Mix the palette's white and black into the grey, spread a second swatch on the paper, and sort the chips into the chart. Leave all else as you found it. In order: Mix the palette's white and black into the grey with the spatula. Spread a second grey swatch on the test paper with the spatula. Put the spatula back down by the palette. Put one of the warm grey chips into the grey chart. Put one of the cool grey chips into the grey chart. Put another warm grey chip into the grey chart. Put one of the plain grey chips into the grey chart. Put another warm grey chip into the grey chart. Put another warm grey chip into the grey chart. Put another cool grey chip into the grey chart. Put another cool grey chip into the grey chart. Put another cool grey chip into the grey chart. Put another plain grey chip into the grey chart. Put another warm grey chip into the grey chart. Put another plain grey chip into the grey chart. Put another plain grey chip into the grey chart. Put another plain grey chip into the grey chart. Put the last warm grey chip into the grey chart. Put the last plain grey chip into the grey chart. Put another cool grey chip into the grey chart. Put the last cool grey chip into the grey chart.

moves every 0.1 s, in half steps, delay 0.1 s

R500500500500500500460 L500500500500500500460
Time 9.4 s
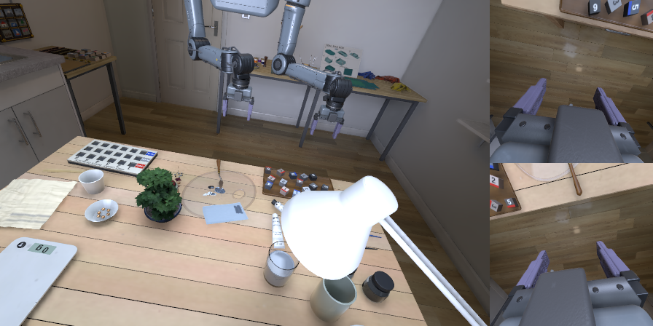C536 R505609476500600500401500511094e452562550 L605619478500600500401500511094e556565550

R490502502494498499460 L489498498498500500460
R475504505484492499460 L471494496496498501460
R459506510475488499460 L441492492494496501460
R453504512469486498461 L418486486490494500460
R451504512467486499500 L403482485486494501460
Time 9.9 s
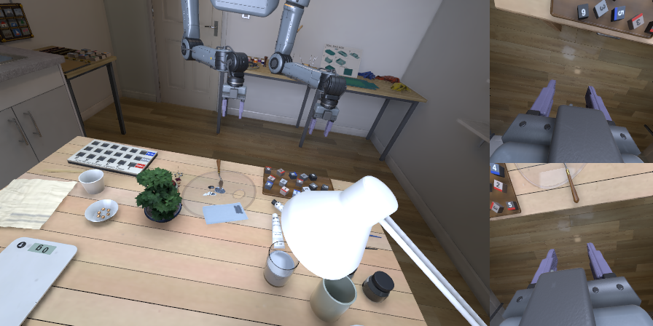C536 R498610478501599486400502504052e443564554 L595617476500600496400500509054e552565552

R452504514467486499500 L397480484486494501460
R452504514467486497500 L398480482486494501460
R453502512467484497500 L404480481486494501466
R455502511467484499500 L421484485488496502500
R453502512467486499500 L445490491492498502500
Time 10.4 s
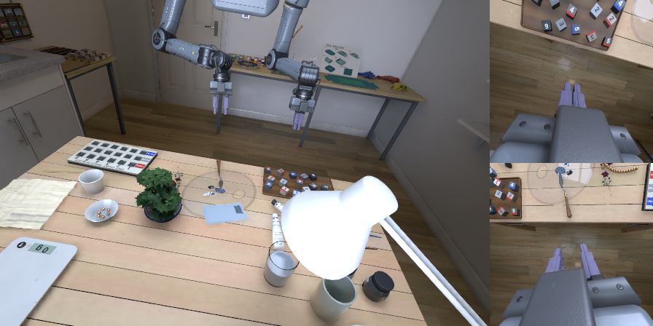C536 R485610481507589455401502489035e409560557 L568612472500599483400501503000e549565566

R455504511471488498500e408434451 L470494494496498501500
R462504514475488497500e447458480 L489498498
R478504513484492499500e472478492
hold
R500500498498500500500
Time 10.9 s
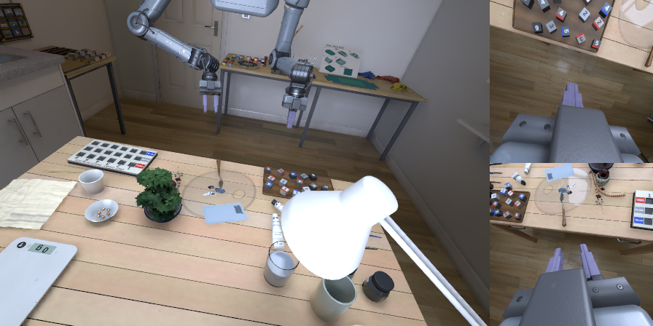C536 R475611484513577437402500479035e387546546 L562611471500598481400500502000e553565569

hold
hold
hold
B503504498
B511513493
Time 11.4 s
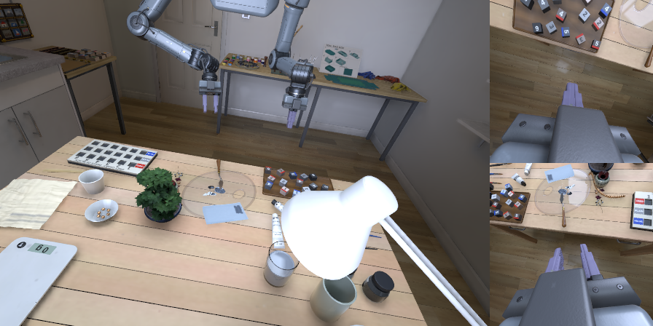C536 R475611484513576437402500479035e387546546 L562611471500598480400500502000e552565569

B522524487
L507496492 B531533482
B535538480
B535539480
B531534482
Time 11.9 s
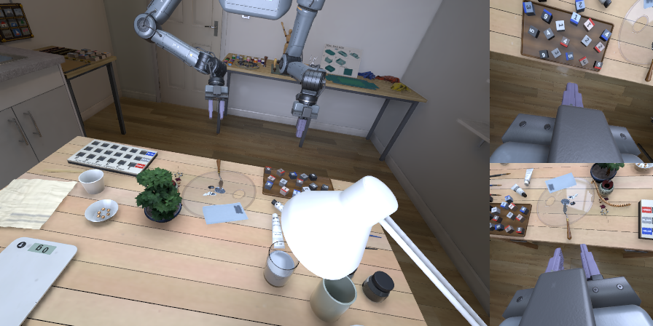C536 R485611467509576436401500486035e402546535 L571611448499598480400500508000e568565546

B524526486
B513514492
hold
hold
hold
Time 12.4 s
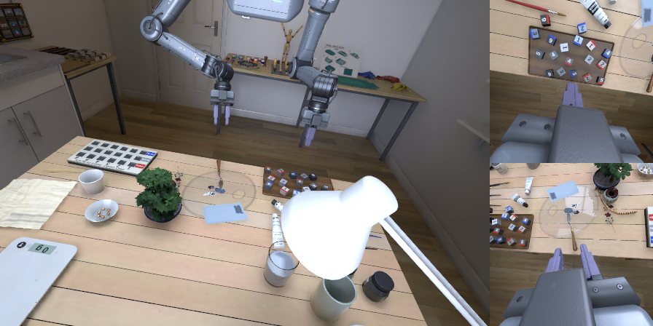C536 R489611460507577436401500489035e407546530 L574611438498598481401500511000e574565536

hold
hold
hold
hold
hold
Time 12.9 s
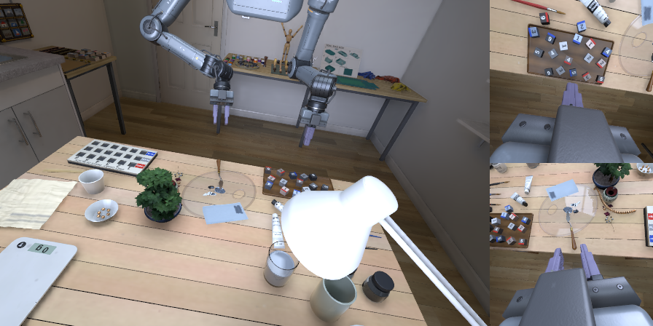C536 R489611460507577436401500489035e407546530 L574611439498598481401500511000e573565537

R500504500 L500504500
R500514500e500514500 L500514500e500514500
R500530500e500532500 L500530500e498532499
R500542500e500542500 L500542500e500542500
R500550500e502544501 L500552500e509542501
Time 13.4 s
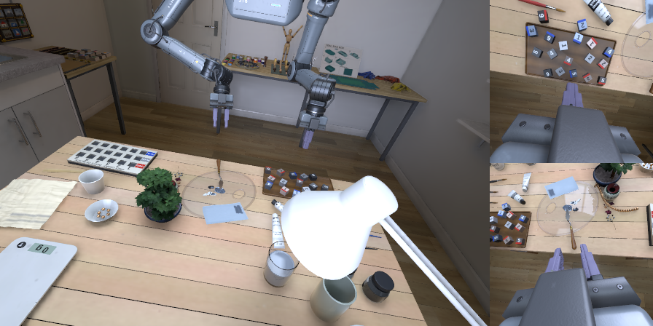C536 R489616460507577436401500489035e407549530 L574616439498598481401500511000e574568537

R500548500e502542501 L500550500e509540501
R501544502e500540500 L500542500e502540501
R500538500e500540500 L500538500e498540501
R499538498e500540500 L498538501e498540499
R500536500e500538500 L500536500e498540499
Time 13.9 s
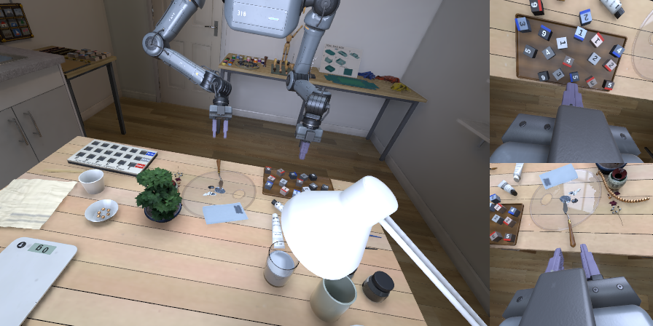C536 R489628460507576436401500489035e408561531 L574628439498598481401500511000e575580537

R500528500e498536499 L500528500e491540499
R500514500e497524497 L500514500e489526499
hold
hold
hold
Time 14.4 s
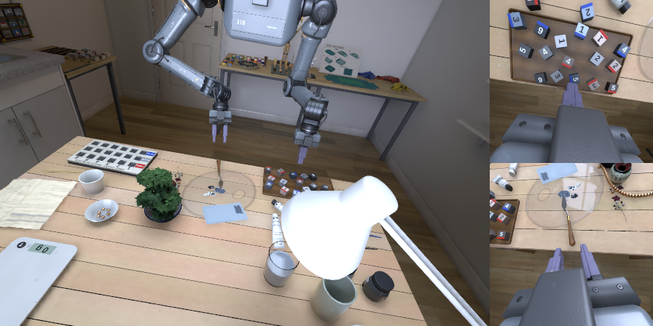C536 R489633460507576436401500489035e407568530 L574633439498598480401500511000e573587537

hold
hold
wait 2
R501516491 L486502488496504501500
R502532479 L466506473495510504500
R505546467500502500500 L445508452491518505500
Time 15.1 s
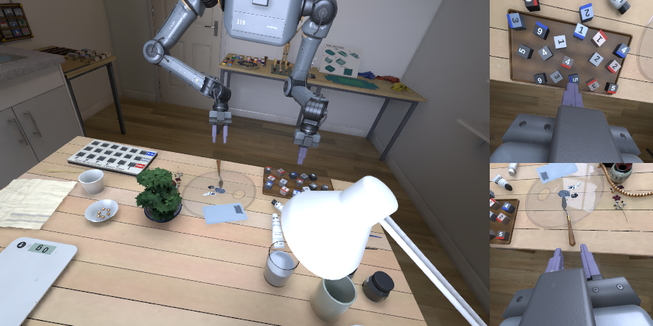C536 R489635459507577436401500489035e408569530 L573633438497598480401500512000e574588537

R505554461 L426510437485524507500
R505546469 L418512431484526509500
R503532482 L415512428484526509500
R498524488 L411510427484526509500
R500522487 L411510429484528509500
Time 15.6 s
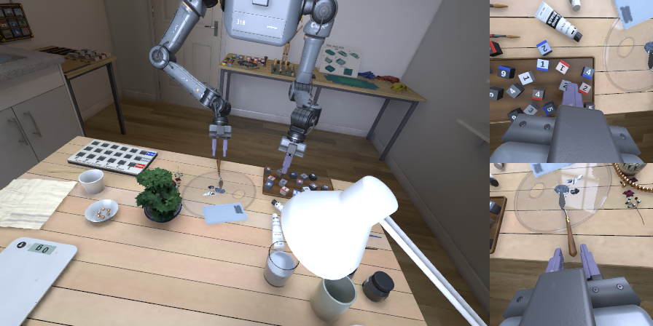C536 R490647451506577436401500490035e415573529 L551637419484594469407496536000e579588520

R501522489 L411510429482528510500
R501518491 L413510428482526510500
R501510496 L411510429484526509500
R499504498500500500465 L411510429484528509500
L412510431484528509500
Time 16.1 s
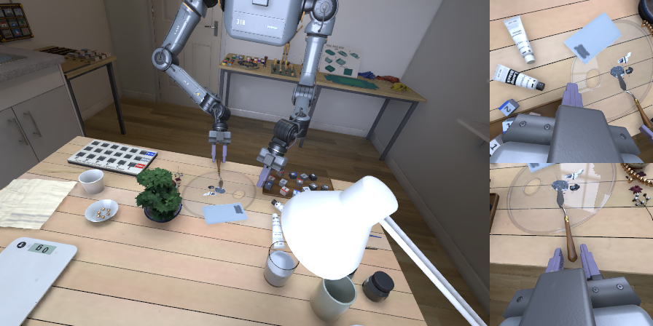C536 R490652449507576436401500490035e417575528 L526640399468586461419496559000e577585500

L414508432484526509500
L429506445484524509500
L447510458488520508500
L467524475493512504500
L479534486
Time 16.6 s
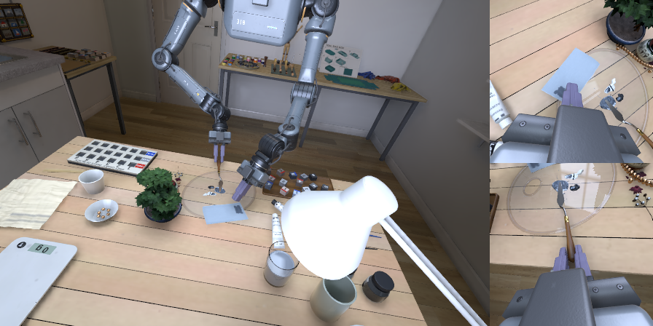C536 R490652448506576436401500490016e417575528 L509643385454579459434500575000e571578485

L491536497
L498530499
L500522500
L501514502
L501508502
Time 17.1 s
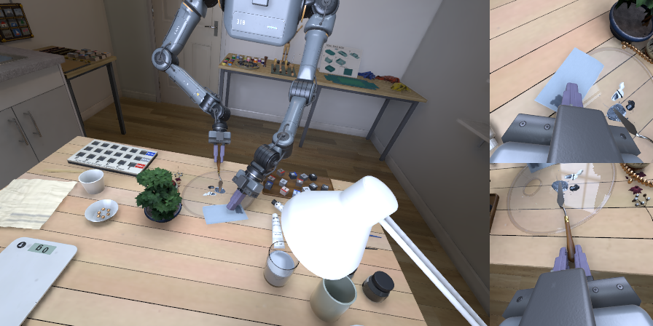C536 R490652448506576436401500490016e417574528 L506651383453578459435500576000e568574480

hold
hold
R494492495e493494492
R488484487501500502500
R472486469502500506500
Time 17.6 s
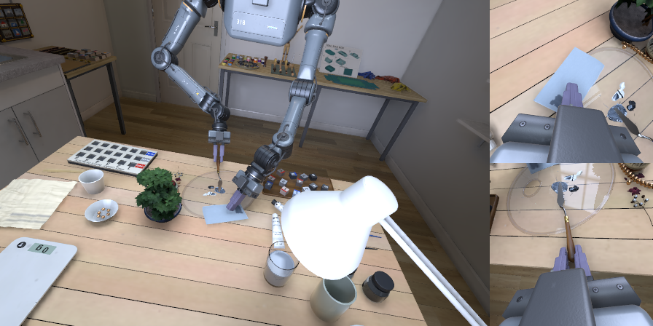C536 R489650447506577436401499490016e416573527 L506651383452577459435500576000e568574480

R459494456501502510500
R462498457501502510500
R472500469502500508500
R479506486
R483510499
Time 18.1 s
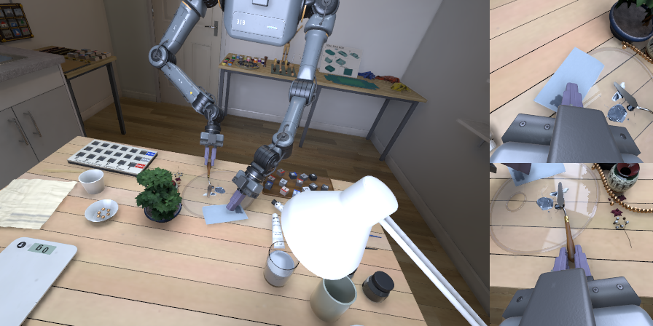C536 R480649438500578437401492490016e415572525 L506651383452577459435500576000e568574480

R475510514501500498500
R469506522501500496500
R494504527501500496500
R529502527e504504501
R550500520e520510490
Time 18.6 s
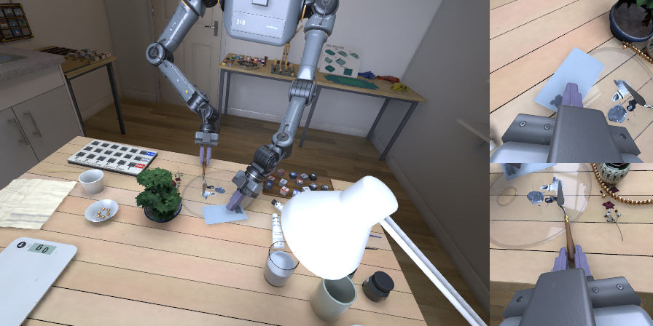C536 R477651442502578438401495490016e411571529 L506651383452577459435500576000e568574480

R555500510e531514486
R557500501e536516483
R555500496502500499500e538516480
R544500486
R526500477
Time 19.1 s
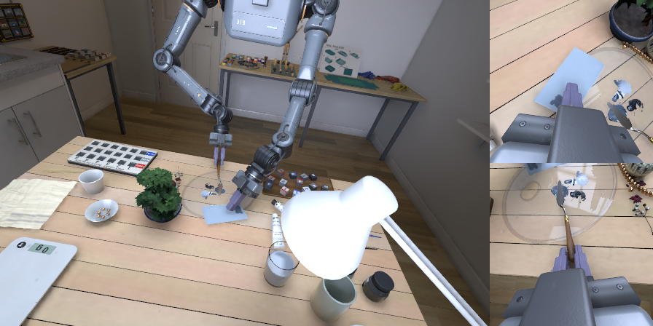C536 R492651443502579438401495490016e420575524 L506651383452577459435500576000e568575480

R488500474501500502500
R454498479501500504500
R430498490501500504500
R427500501
R439502512502500499500
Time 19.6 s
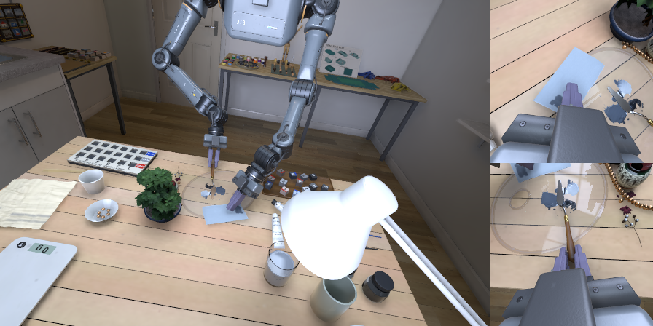C536 R481651438500579439401493490016e416573526 L506651383452577459435500576000e568575480

R459502523501500498500e465484521
R500502527501500496500
R539500524
R567502515
R575500504 L501508504
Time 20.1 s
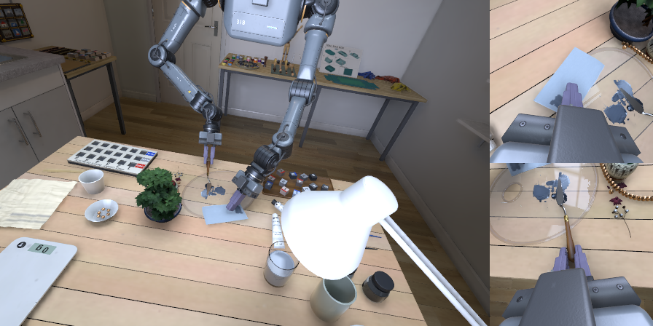C536 R484651444502580439401495490016e416574528 L506651383452577458435501576000e568574480

R567500492502502499500
R547500482
R505500475501500502500e513500481
R468498476501498504500
R437498486502500506500
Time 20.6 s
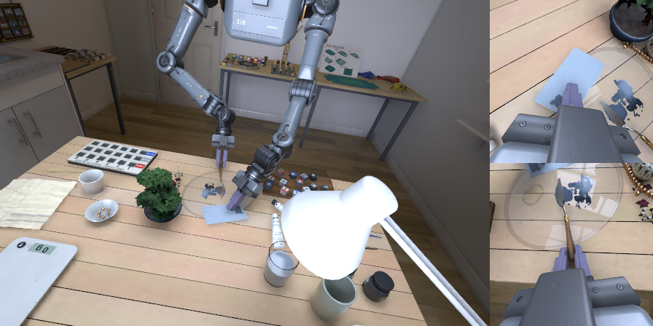C536 R490651438501580440401494490016e422576523 L506651382452577459435500576000e568574480

R428500497
R432502510502500499500
R445502519501500498500
R485502526501500496500
R527502527
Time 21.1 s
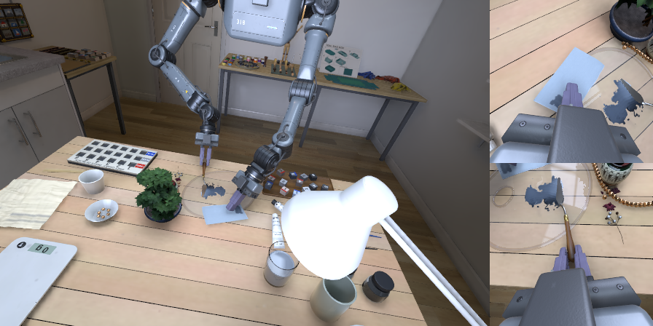C536 R475651440501581441401494491016e414573529 L506651382452577459435500576000e568574480

R558502520e525512486
R574500509e538516474
R572500495502500499500e548516473
R559500486
R520498477501500502500
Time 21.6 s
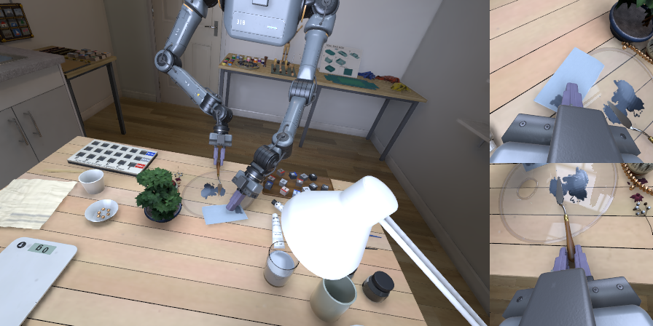C536 R492651443502581442401495490016e421576526 L506651382452577458435501576000e568574480

R480500475501500504500
R446500481501500504500
R429498493501500504500
R426500506
R438502515501500498500
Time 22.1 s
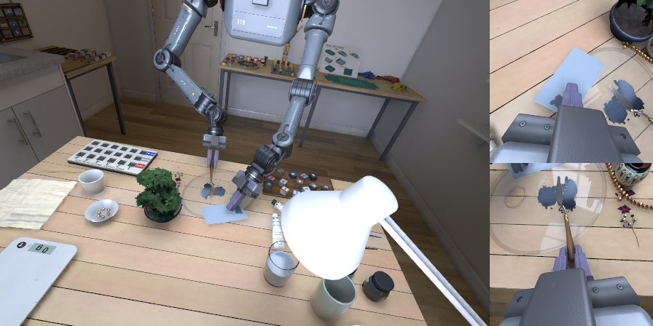C536 R482651438499582443401492491016e420575526 L506651382452577459435500576000e568574480

R474502525501500496500
R513502528501500496500e490498509
R549502523
R569500512
R575500500
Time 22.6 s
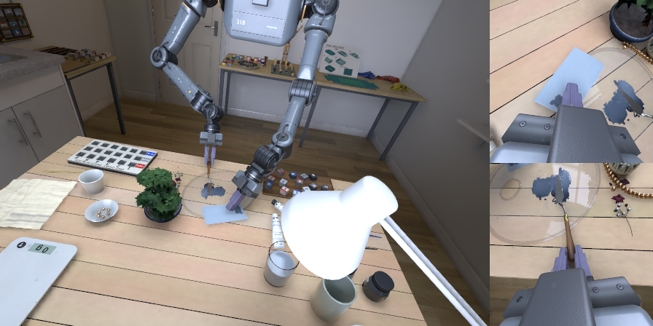C536 R483651443502582443401495490016e415574530 L506651382452577458435501576000e568574480

R566500490502500499500
R534500481502500501500
R497500476
R458498479501500504500
R433498487501500504500e465486509
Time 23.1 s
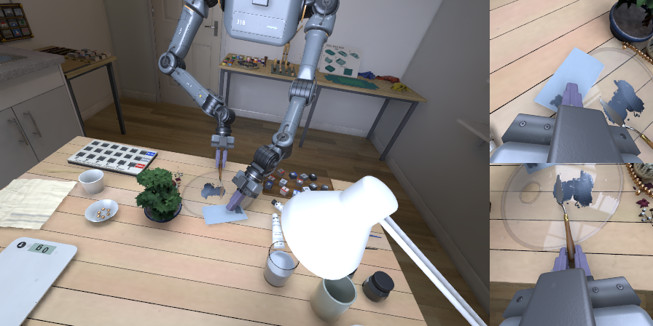C536 R491651439501583444401494491016e425578525 L506651382452577459435501576000e568574480

R425500500e455482518
R430500511e456484526
R461502522501500498500
R494504527501500496500
R535502525
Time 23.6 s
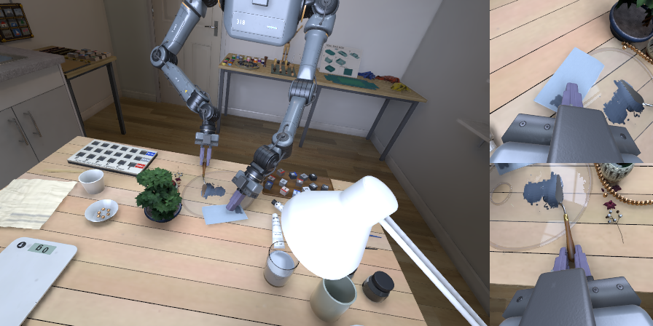C536 R476651441500583445401494490016e415574530 L506651382452577458435501576000e568574480

R564502518502500499500
R578500503
R571500493
R545500484
R512500478
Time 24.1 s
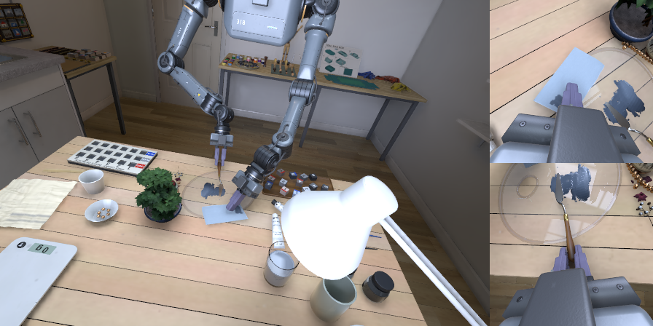C536 R493651442501584445401495490016e424578527 L506651382452577459435501576000e568574480

R472498477503500503500
R440498483504500505500e473490502
R425500496501500504500
R425500506
R450502520501500498500
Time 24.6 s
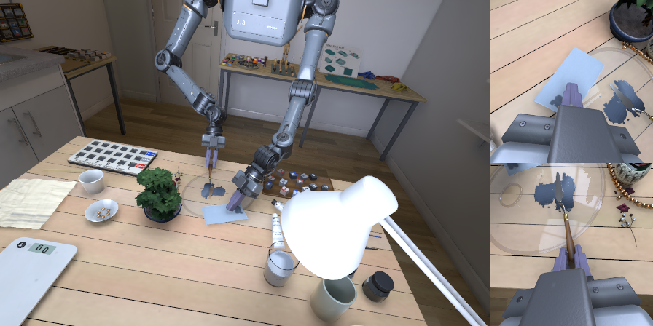C536 R480651438499585447401492490016e421576527 L506651382452577459435500576000e568575480

R481502527500500494500
R522502525
R555502521
R574500511502500499500
R575500500
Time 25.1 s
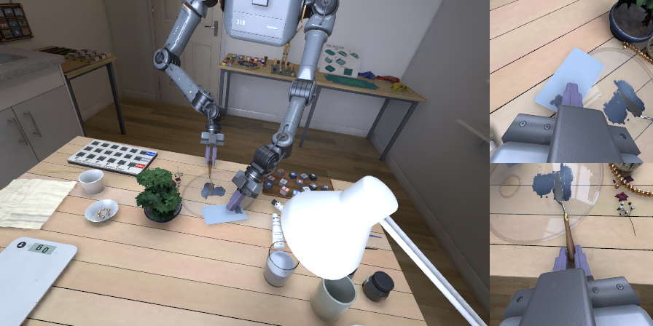C536 R484651444501585447401495490016e418576531 L506651382452577458435501576000e568575480

R557500489
R537500484501500502500
R517500488e516500483
Re504498493
hold
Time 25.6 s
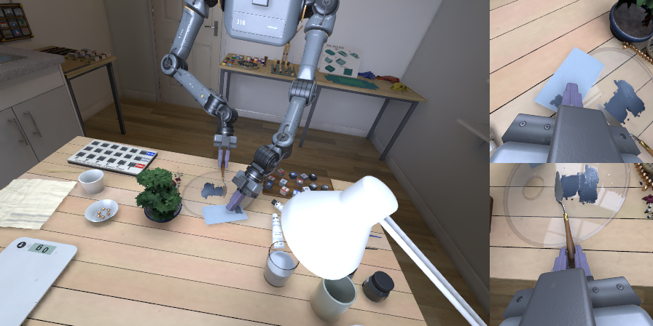C536 R495651441501585447401495490016e428579525 L506651382452577459435500576000e568574480

hold
hold
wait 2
R499502504
hold
hold
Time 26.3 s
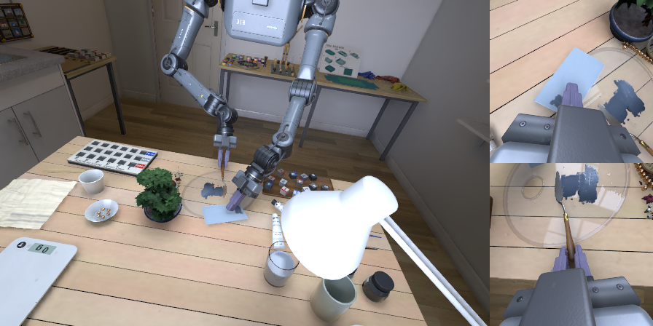C536 R495652441501585447401495490016e428579525 L506651382452577459435501576000e568574480

R500500500502500499500
hold
hold
hold
hold
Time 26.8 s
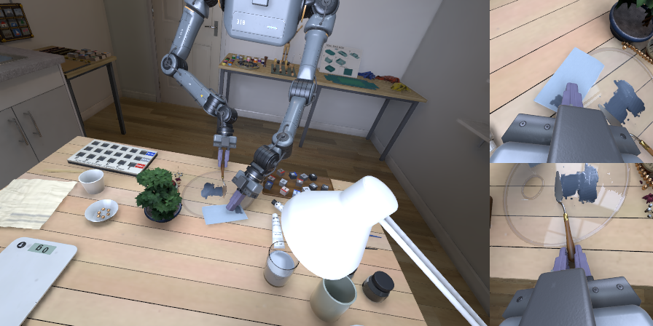C536 R495651441501585448401495490016e428579526 L506651382452577459435501576000e568574480

hold
R485500492501500502500
R466500485501500504500
R445498485501500504500
R431500494501500504500
R428500503e456486522
